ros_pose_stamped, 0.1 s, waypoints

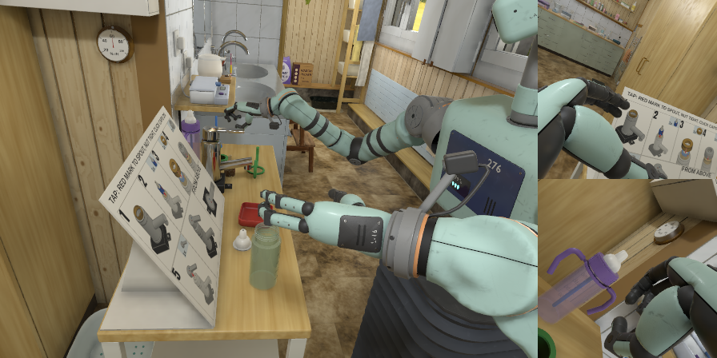R 531 -550 142, 49 -29 -82, 80 -23 56, 9, tips 14 24 91, 15 55 92, 5 36 63. L 499 161 311, 17 -95 -26, -99 -16 -5, 76, tips 13 5 104, 18 -84 105, 3 -84 105. Base. Camera 609 488 521, -18 -86 -48, -98 16 7
right_pose: {position: {x: 0.5306, y: -0.5499, z: 0.1416}, orientation: {x: 0.776, y: 0.556, z: 0.120, w: 0.272}}
right_gripper: {position: 0.0089}
right_thumb: {thumb_x: 0.0144, thumb_y: 0.0242, thumb_z: 0.0908}
right_index: {index_x: 0.0146, index_y: 0.0550, index_z: 0.0915}
right_middle: {middle_x: 0.0053, middle_y: 0.0365, middle_z: 0.0628}
left_pose: {position: {x: 0.4993, y: 0.1613, z: 0.3114}, orientation: {x: 0.596, y: -0.525, z: 0.476, w: 0.379}}
left_gripper: {position: 0.0765}
left_thumb: {thumb_x: 0.0129, thumb_y: 0.0052, thumb_z: 0.1043}
left_index: {index_x: 0.0178, index_y: -0.0837, index_z: 0.1052}
left_middle: {middle_x: 0.0034, middle_y: -0.0839, middle_z: 0.1052}
base: {forward: 0.0000, left: 0.0000, turn_left: 0.000}

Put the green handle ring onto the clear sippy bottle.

right_pose: {position: {x: 0.4845, y: -0.5220, z: 0.0816}, orientation: {x: 0.842, y: 0.535, z: 0.045, w: 0.059}}
right_gripper: {position: 0.0090}
right_thumb: {thumb_x: 0.0145, thumb_y: 0.0245, thumb_z: 0.0904}
right_index: {index_x: 0.0144, index_y: 0.0560, index_z: 0.0918}
right_middle: {middle_x: 0.0054, middle_y: 0.0366, middle_z: 0.0622}
left_pose: {position: {x: 0.4985, y: 0.1623, z: 0.3109}, orientation: {x: 0.596, y: -0.525, z: 0.476, w: 0.379}}
left_gripper: {position: 0.0774}
left_thumb: {thumb_x: 0.0127, thumb_y: 0.0052, thumb_z: 0.1043}
left_index: {index_x: 0.0178, index_y: -0.0840, index_z: 0.1053}
left_middle: {middle_x: 0.0035, middle_y: -0.0837, middle_z: 0.1052}
base: {forward: -0.0002, left: 0.0009, turn_left: 0.001}
